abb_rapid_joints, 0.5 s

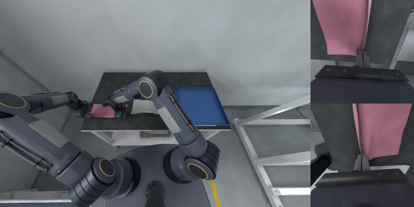R joints -40 70 5 75 -27 51 -18, 434 162 781, 2 -1 -100, 98 -19 3, 3. L joints 29 41 4 89 -29 43 -107, 480 414 781, 3 -1 -100, -98 18 -3, 3. Torso joints 471. Base. Camera 43 -9 1473, 55 -10 -83, -17 -99 0
T_ROB_R: MoveAbsJ [-39.7,70.2,4.6,74.9,-26.7,51.1,-17.8], vmax, fine, tool0;
T_ROB_R: g_MoveTo 2.8;
T_ROB_L: MoveAbsJ [29.2,40.7,4.0,89.0,-28.7,43.3,-107.4], vmax, fine, tool0;
T_ROB_L: g_MoveTo 2.8;
Set_torso [471.4];
Set_base [0.0,0.0,0.0];

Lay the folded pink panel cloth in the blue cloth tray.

T_ROB_R: MoveAbsJ [-38.5,62.1,7.4,65.9,-23.9,67.6,-24.8], vmax, fine, tool0;
T_ROB_R: g_MoveTo 0.0;
T_ROB_L: MoveAbsJ [23.7,33.7,7.0,79.2,-25.6,62.1,-108.0], vmax, fine, tool0;
T_ROB_L: g_MoveTo 0.0;
Set_base [0.2,0.1,0.0];
